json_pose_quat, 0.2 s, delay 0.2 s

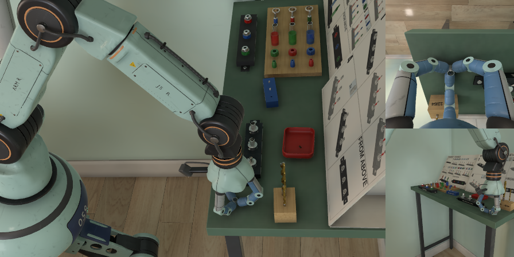R 441 -83 2, 1 0 -100, 53 85 1, 8, tips 0 -11 133, 12 7 133, -11 6 133. Camera 552 -797 958, -16 70 -70, 99 8 -15
{"arm": {"position": [0.441, -0.083, 0.002], "rotation": [0.002, 0.277, 0.961, 0.003], "gripper": 0.008, "thumb": [0.000, -0.011, 0.133], "index": [0.012, 0.007, 0.133], "middle": [-0.011, 0.006, 0.133]}}

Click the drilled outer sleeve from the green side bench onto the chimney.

{"arm": {"gripper": 0.003, "thumb": [0.000, 0.004, 0.120], "index": [-0.010, -0.006, 0.111], "middle": [0.011, -0.007, 0.111]}}
